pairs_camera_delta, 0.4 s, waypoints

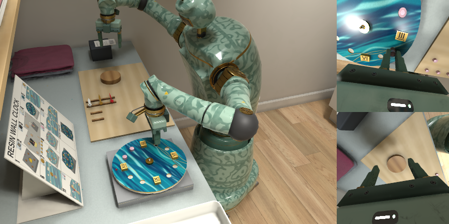R -280 -328 1524, -2 80 60, 100 7 -7, 80. L -43 95 1107, 1 79 61, -31 -58 76, 14. Base. Camera 820, 1 -80 -60

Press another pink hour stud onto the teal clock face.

R: position x=+0 y=+0 z=+0 | L: position x=+0 y=+3 z=+0 rotation rx=+0.0 ry=-0.1 rz=+0.1 grip=-7 | base forward=+0 left=+0 turn_left=+0.0
